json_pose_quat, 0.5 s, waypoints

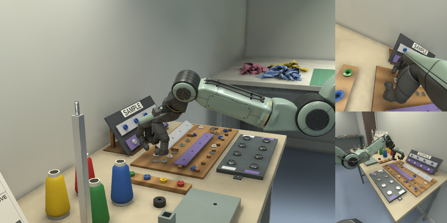R 796 136 837, 1 0 -100, 90 -43 1, 18, tips 22 30 129, 23 82 131, 8 52 89, -14 48 80. Camera 345 1061 1272, 38 -88 -28, -92 -39 -1
{"arm": {"position": [0.796, 0.136, 0.837], "rotation": [0.002, 0.845, 0.536, 0.005], "gripper": 0.018, "thumb": [0.022, 0.030, 0.129], "index": [0.023, 0.082, 0.131], "middle": [0.008, 0.052, 0.089], "ring": [-0.014, 0.048, 0.080]}}

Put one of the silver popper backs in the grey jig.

{"arm": {"position": [0.787, 0.134, 0.826], "rotation": [0.002, 0.889, 0.458, 0.001], "gripper": 0.019, "index": [0.023, 0.083, 0.130], "middle": [0.008, 0.053, 0.090], "ring": [-0.014, 0.048, 0.079]}}
